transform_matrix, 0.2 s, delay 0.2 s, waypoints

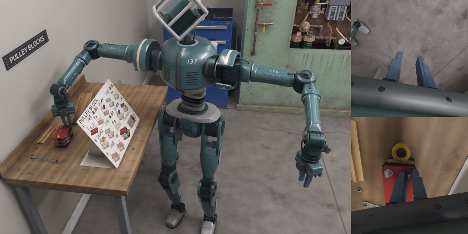R 340 -573 87, 0 0 -100, -62 78 0, 12. L 309 622 100, 0 0 -100, 80 60 0, 26. Base. Camera 1339 565 1042, -75 -37 -56, -42 91 -4
right matrix: -0.785 -0.620 -0.004 0.340 -0.620 0.785 -0.002 -0.573 0.004 0.001 -1.000 0.087; gripper: 0.012
left matrix: -0.601 0.799 0.001 0.309 0.799 0.601 0.001 0.622 0.000 0.002 -1.000 0.100; gripper: 0.026
base: 0.000 0.000 0.000

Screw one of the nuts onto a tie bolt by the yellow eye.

right matrix: -0.978 0.208 -0.003 0.340 0.208 0.978 0.002 -0.573 0.004 0.001 -1.000 0.086; gripper: 0.009
left matrix: -0.598 0.802 0.002 0.309 0.802 0.598 0.004 0.622 0.002 0.004 -1.000 0.101
